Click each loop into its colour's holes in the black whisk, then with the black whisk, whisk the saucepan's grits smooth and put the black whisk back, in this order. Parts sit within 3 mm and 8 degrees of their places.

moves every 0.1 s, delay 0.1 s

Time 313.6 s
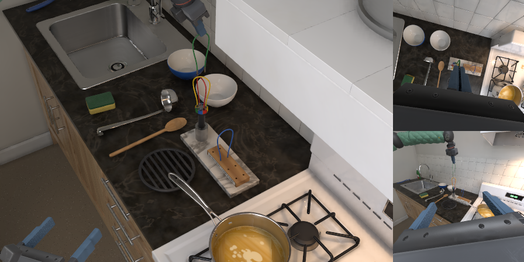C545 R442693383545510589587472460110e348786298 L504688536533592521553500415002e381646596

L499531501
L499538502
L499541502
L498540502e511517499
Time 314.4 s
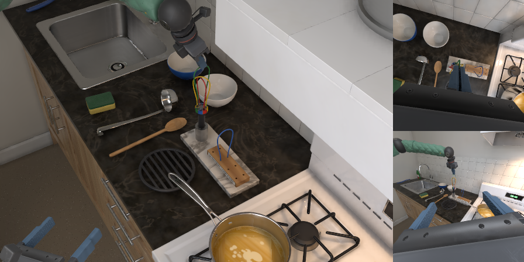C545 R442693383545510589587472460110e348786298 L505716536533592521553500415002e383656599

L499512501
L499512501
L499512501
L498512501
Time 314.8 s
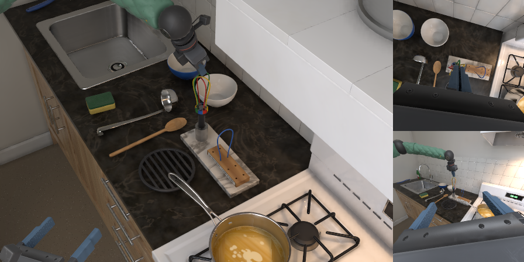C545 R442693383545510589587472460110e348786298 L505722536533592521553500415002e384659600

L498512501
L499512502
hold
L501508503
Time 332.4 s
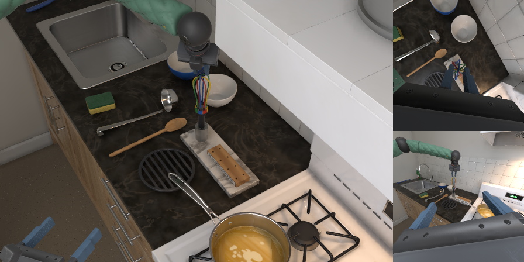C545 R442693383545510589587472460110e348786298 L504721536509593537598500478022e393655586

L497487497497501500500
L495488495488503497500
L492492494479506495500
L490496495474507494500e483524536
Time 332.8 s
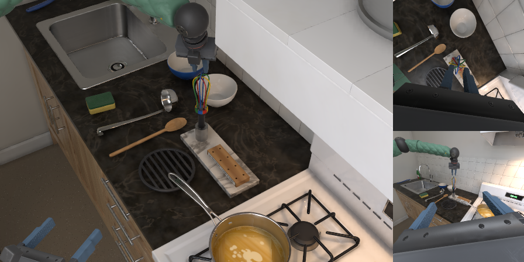C545 R442693383545510589587472460110e348786298 L503717533513597521596492474022e389657593

L490499494471507493503e482529537
L490501493470507493500e482534536
L489501492469507493504
L489501491470505494500
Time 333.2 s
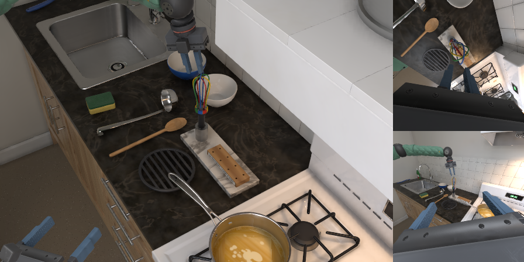C545 R442693383545510589587472460110e348786298 L499717531522596482592474472026e381665607

L488502492469504494500
L487502492469503494500
L486503494469502495503
L485505494468500495500
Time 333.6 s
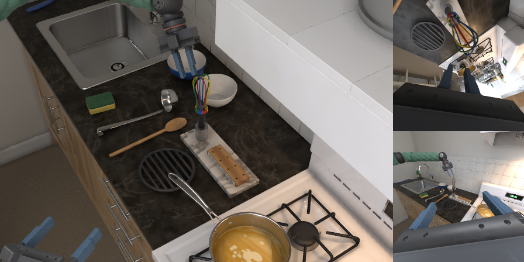C545 R442693383545510589587472460110e348786298 L494718527527576441588455483029e371683621

L485507494469497496503
L486510495470494496500
L486513495472491496500
L487518497474486497500e475540514
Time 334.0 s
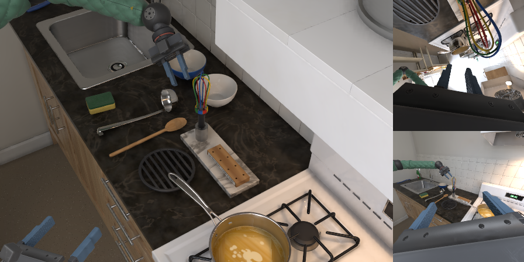C545 R442693383545510589587472460110e348786298 L488723524538538416584448514032e357706633

L488522498475482497505e477533511
L492523499480480498500e482531507
L494523500484479499500e486531504
L496523502487480499503e490533501
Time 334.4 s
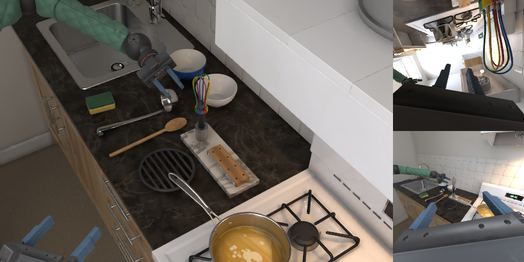C545 R442693383545510589587472460110e348786298 L484733524562511423573456553037e346719638

L498522503490480500500
L499521503492480501503e496537496
L499522504492477501500e501531494
L501523506491474502500e507525492
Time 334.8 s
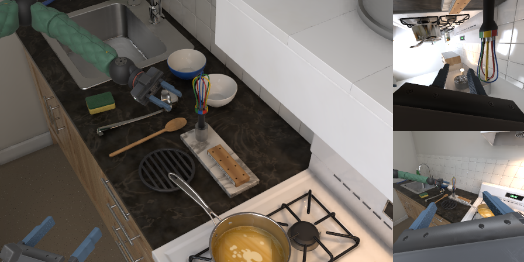C545 R442693383545510589587472460110e348786298 L484743526583503445553466578043e342732638

L502524507490472505500
L503524508490471508504
L503523508490473511500
L504521509490474514500
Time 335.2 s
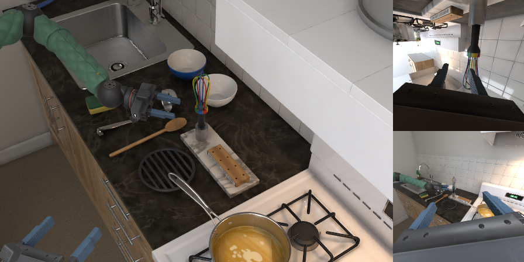C545 R442693383545510589587472460110e348786298 L486754530598508482519483597047e348739633

L504518508490477516500
L503515507490479518503e530502483
L502509506492484516500e525499486
L501505504494489511500e519499489
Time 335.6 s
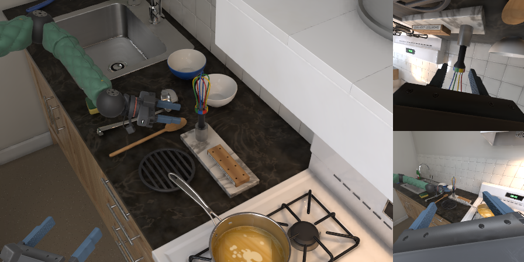C545 R442693383545510589587472460110e348786298 L487761533595529507493497600050e356741629

L500502502496494506500
L499500502499497503500
L499499501500499501500
hold
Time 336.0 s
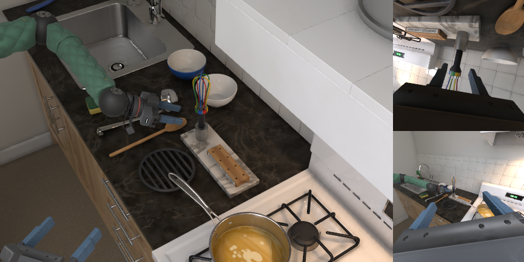C545 R442693383545510589587472460110e348786298 L488763533592538513485500599050e360740626

hold
L499498501
L500498501
L504500501
L510503502
L519507503
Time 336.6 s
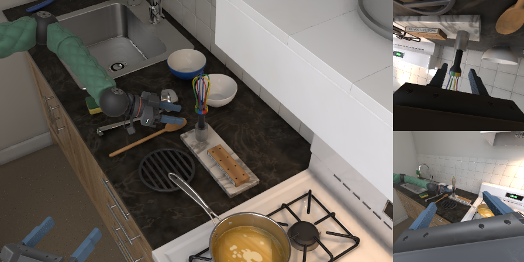C545 R442693383545510589587472459110e348786298 L489763534592538513485500599050e361741625

L525509504500501500497
L525509504
L522508504500500499497e514503489
L520508503e513505489
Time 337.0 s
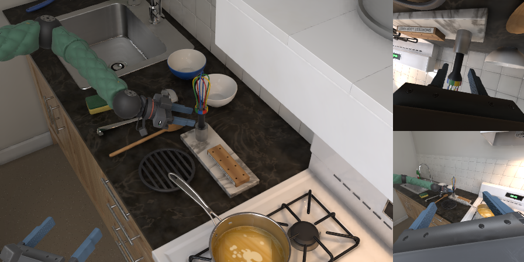C545 R442693383545510589587472460110e348786298 L499767535592538513486500599047e364743623

L518506504e512505489
L514505503
L510503502500500500460
L505501501500500500460
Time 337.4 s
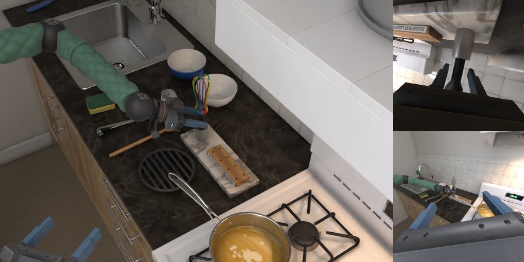C545 R442693383545510589587472460110e348786298 L508771536592537513486500599034e368744619

L501499501500500500477
hold
L499497502
L499491501
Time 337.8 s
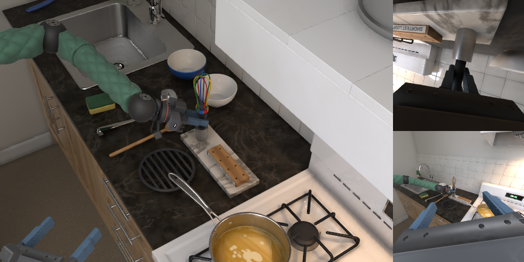C545 R442693383545510589587472460110e348786298 L508771536592537513486500599021e369744619

L499482501
L499471501
L499463501e507485500
L500460500501500499500e509483499
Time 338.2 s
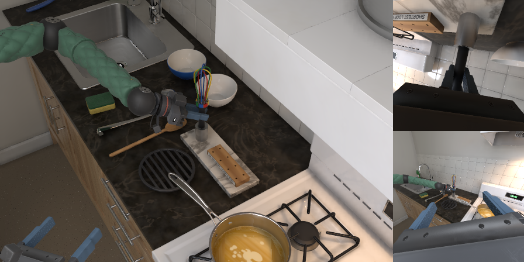C545 R442693383545510589587472460110e348786298 L508763536592538513486500599021e369742619

L501460496503502500500e511485496
L505464485510506500500e517485491
L509467474517509499500e524483485
L512473465522511499500e528482481
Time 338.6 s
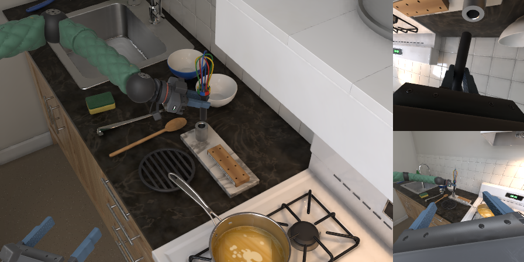C545 R442693383545510589587472459110e348786298 L511746530593535511494486599021e375732618

L513476462524513499500e529480479
L512477461525514499500e528478479
L512477461525514500500
L512478462525513499500
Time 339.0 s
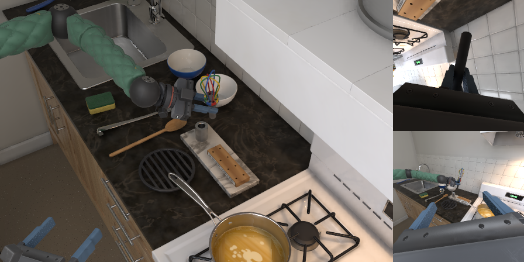C545 R442693383545510589587472460110e348786298 L517736513595531505512450586021e386722610

L512480462525513498500
L513481461525513498500e527475472
L513482463525512498500e526473471
L513482462526512497500e524474471
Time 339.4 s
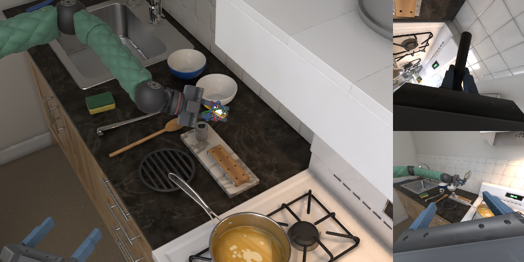C545 R442693383545510589587472459110e348786298 L523729498596528499523425562021e393714602

Re502501503 L513483461526512496500e523474469
L512484462525512496500e522473468
L511486463525511496500e520475468
L512485462525511495500e520475465
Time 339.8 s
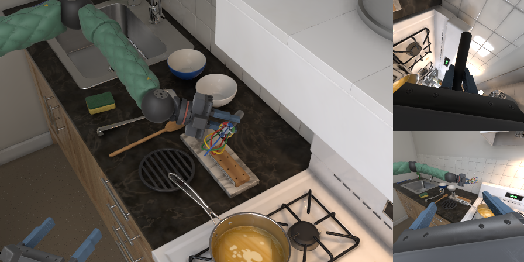C545 R442693383545510589587472459110e348786298 L530723479597524491525405518021e404698588

L513486461526511495500e520475462
L512488462526510494500e518474461
L512488462526510494500
L512488463525510493500
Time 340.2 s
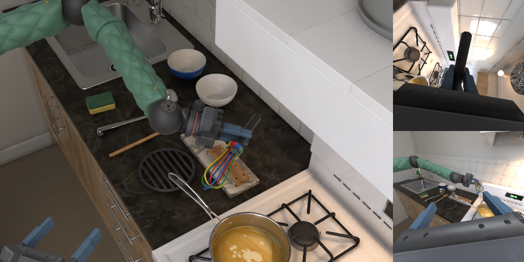C545 R442693383545510589587472459110e348786298 L536718461597520484516404475021e411685573

L512489463525510493500
L512491461526510492500e514478453
L512491462525509492500
L512492462525509492500
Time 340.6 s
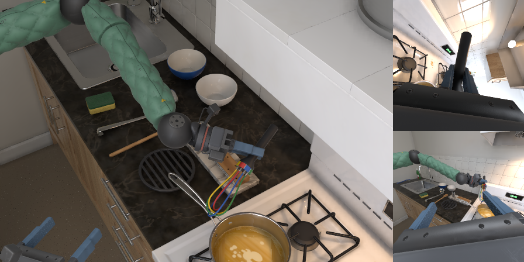C545 R442693383545510589587472459110e348785298 L542714444596516477499420440021e415674556

L512494463525509491500
L512495462526508490500e509488446
L512496462526508490500e508489443
L512497461526508490500e507493442
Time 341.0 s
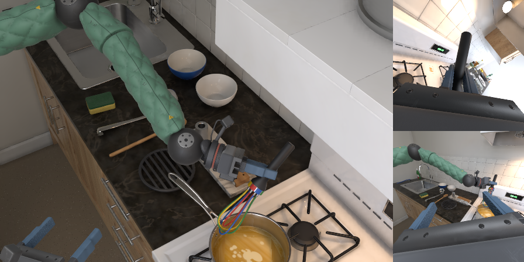C545 R442693383545510589587472459110e348785298 L547713429595513471482447417021e417668542

L511497463525507489500e506499444
L511498463524507489500e506507447
L510498466522507490500e507517456
L508499474518506492500e506518464
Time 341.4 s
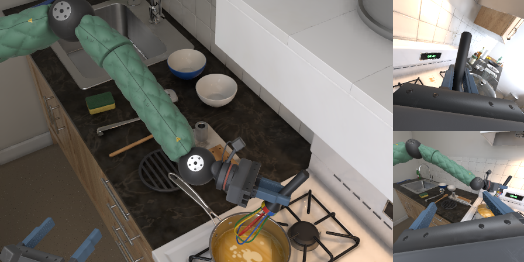C545 R442693383545510589587472460110e349785298 L554713410593509464465489407021e419665517

L504499485511504495500
L501498494505502498500
hold
hold
